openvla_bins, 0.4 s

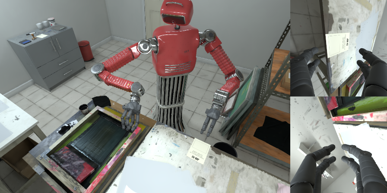R -93 174 895, -21 92 -34, 57 40 72, 15, tips 18 -16 147, 18 16 147, -18 15 147, -18 -15 146. L 378 217 995, -33 93 13, -46 -4 -89, 105, tips 18 60 147, 18 -61 147, -18 -61 147, -18 61 147. Camera 946, -5 -73 -68

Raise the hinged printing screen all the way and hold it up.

138 118 212 178 114 150 31 128 128 128 128 128 128 128 128 128 128 128 128 124 164 148 131 125 124 213 128 128 128 128 128 128 128 128 128 128 128 128
